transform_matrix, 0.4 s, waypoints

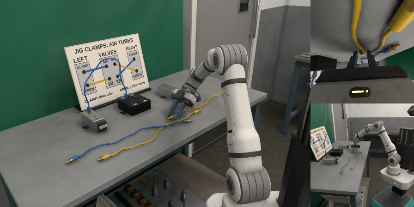R 265 -430 15, 57 48 -67, -64 77 0, 28. Base. Camera 348 659 598, -1 -90 -43, -100 2 -3
matrix: -0.515 -0.640 0.570 0.265 -0.425 0.768 0.478 -0.430 -0.744 0.004 -0.668 0.015; gripper: 0.028
base: 0.000 0.000 0.000

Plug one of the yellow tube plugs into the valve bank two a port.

matrix: -0.521 -0.640 0.565 0.265 -0.426 0.768 0.478 -0.430 -0.740 0.008 -0.673 0.013; gripper: 0.000
